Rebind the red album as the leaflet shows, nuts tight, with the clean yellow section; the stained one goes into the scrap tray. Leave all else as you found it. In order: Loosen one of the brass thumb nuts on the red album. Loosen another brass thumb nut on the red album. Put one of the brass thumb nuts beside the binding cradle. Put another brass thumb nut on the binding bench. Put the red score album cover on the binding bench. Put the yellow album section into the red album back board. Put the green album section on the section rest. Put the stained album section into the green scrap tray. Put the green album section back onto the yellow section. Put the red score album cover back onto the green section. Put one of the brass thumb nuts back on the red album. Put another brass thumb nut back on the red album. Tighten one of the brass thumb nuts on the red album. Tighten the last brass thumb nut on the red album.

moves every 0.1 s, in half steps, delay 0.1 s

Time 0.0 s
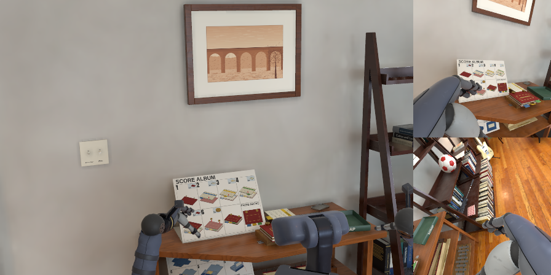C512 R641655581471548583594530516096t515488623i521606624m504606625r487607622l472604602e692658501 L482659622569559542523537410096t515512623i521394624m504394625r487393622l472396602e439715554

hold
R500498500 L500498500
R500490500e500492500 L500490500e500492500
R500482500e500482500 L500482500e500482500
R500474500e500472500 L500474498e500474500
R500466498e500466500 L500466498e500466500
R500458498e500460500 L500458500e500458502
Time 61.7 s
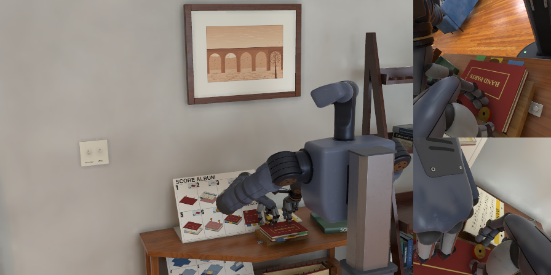C512 R588710751499600500492500600031t515524624i524570625m506570625r490540566l478539559e669680715 L562710742500600500405500530031t515476624i523430626m507430626r490459566l479461559e514663680

Rt500505500i500494500 L502500500500498500500i500507500
R500500500500498500500t500505500i500494500m500495500 Lt500496500i500507500m500506500
R500500500t500504500i500494500m500495500 L500500500500498500500t500496500i500507500m500506500
R500500500500496500500t500499500i500494500m499500500 L500500500500496500500t500501500i500502500m500506500
R500500500500494500500t500503499i499498499m500499499 L498500498500496500500t500496499i500504499m500502499
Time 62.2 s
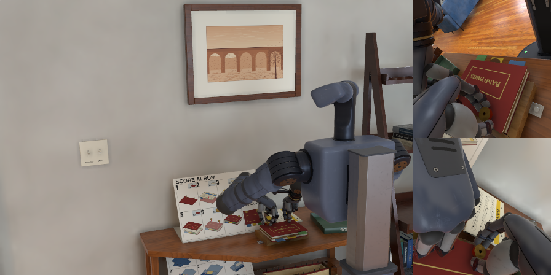C512 R588710751500600500491500600019t515529625i524562626m506564626r490540566l478539559e669679715 L563710742500600500404500529019t515472625i524438626m507437626r490459566l479461559e514663679

R500500498500490500500t500508497i499497498m500497498r500500498l501500498 L498500498500492500500t501490497i499505497m499503497r500500498l500500498
R500500498500484500500t500510497m500496498r500500497 L498500500500484500500t501486496i499507497m499505496r500500497l501500497
R500500500500464500500i499496499m500496499r500500497l501501497 L498500500500464500500
R500498500500442500500t500507498r500500497e553476525 L500500500500440500500i499508498m500506498r500500497l501499497
R502498500500420500500t500509498i499496499m500496499r500500497l501500498 L500500500500418500500t502489497r500500497
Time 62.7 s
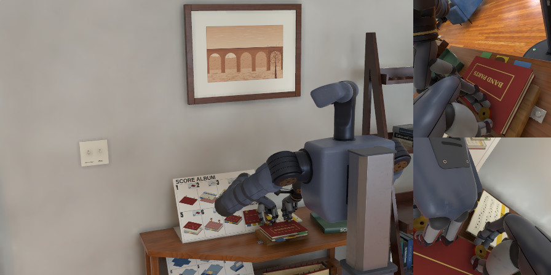C512 R588710751500600500469500595017t516530624i524561625m506564625r490540563l479539557e677677718 L562711742500600500400500508017t514470624i524439626m506437625r490460563l479461556e511665673

R502500500500400500500i499495498m500495498r500500497l500500498 L500500500500402500500l500500498
R500500500500394500500t500511497r500500497l500500498 L500500498500396500500r500500497l500500498
R500500500498398500500t499511497l500500498 L500500498500398500500e506540434
R500500502498402502500r500501497l500501498 L500500500502402500500t503489497r500499497l500499498e532556443
R500498502498408502500l500501498e501442540 L500500500502408500500
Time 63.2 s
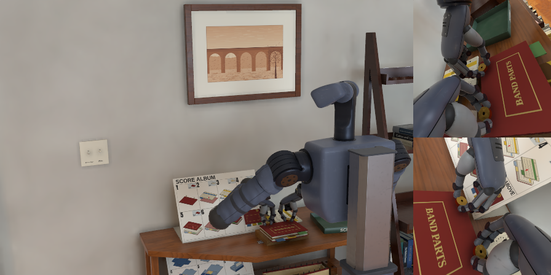C512 R588711750501600500409501542017t516530624i524561625m506563625r490540559l479540554e688665726 L563711742500600499426499432017t514470624i525439626m506437625r490460559l479460553e507671658

R500498502498412502500 L500500498500410500500
R499500504498410502500 L500500500498410502500m500507497r499499498l500499499
R498498502498408502500r500501499l500501499 L500500500498408502500
R498498502500402500500 L500500498500402502500
R496498501500396500500 L500500498500396502500
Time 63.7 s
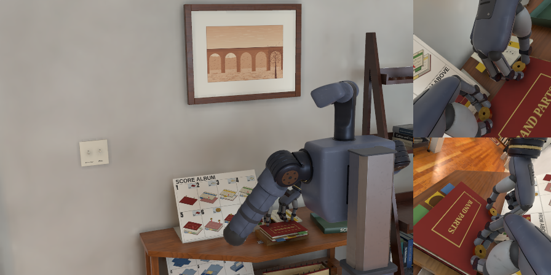C512 R589710751500600500413500451017t516530624i524561625m506563625r490541557l478541551e678655735 L563711742501600500513500401017t515470624i525439626m507437625r490458556l478458551e527687652

R496498499498424500500t498511497r499501499 L500500498498424502500
R496498499498466500500 L500500498498466502500
hold
hold
Rt497510497i499496499r500501500 L500500498498502500500t502490497m499505498r500499500
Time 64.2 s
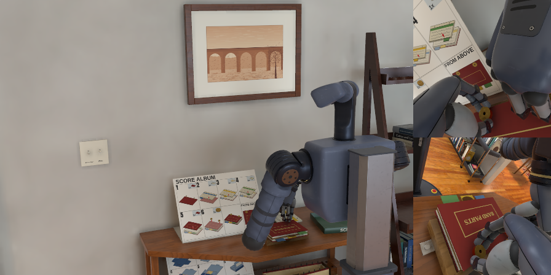C512 R589710751500600500442500419017t517530624i524561625m506563625r490542556l478542551e668653737 L562710742500600501554501416017t515470624i525439626m507438625r490458556l478458551e538691655

Rt499505499i500498500m500498500 Lt501495499i499504499m500502499
R496498499500502500500t500499500i500501500m500501500r500499500 Lt500501500i500499500m500499500r500501500
R496498499500508500500t500498500i500502500m500502500r500499500 L500500498500510500500t500502500i500498500m500498500r500501500
R498500498500540500500t500497500i500503500m500503500 L500500498500542500500t500503500i500497500m500497500
R498500498500576500500t499497500i500504500m500504500e574510492 L500500498498576500500t500504500i500496500m500496500
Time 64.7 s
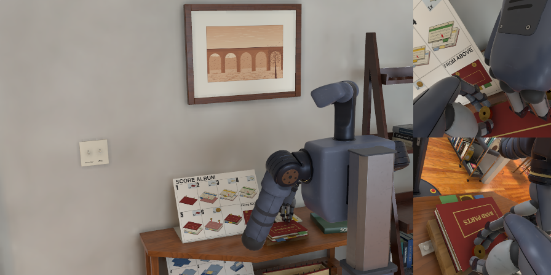C512 R588710751500600500437500422022t518527624i524563625m506565625r490542556l478542551e671654736 L563711742500600500548500412021t515472624i525437626m506436625r490459556l478458551e534690654

R500500498500592500500t499497500 L500500500500592500500t500504500i499492499m500495500r500501502l500501502
R502500498500594500500t500498500 L502498500500596498500t500502500i499494499r500501506l500501503
R500500498500592502500t500499500i500503500m500501500r500499502l500499501e557536467 L500498500500594498500i499497499l501503504
R500500500500590502500t499500500m500501500r500497503l501497503e539550460 L498498500502590498500l501501505
R500500500500590500500m500501500r500499506l501498505 L498498500502590498500i500501500r500500502
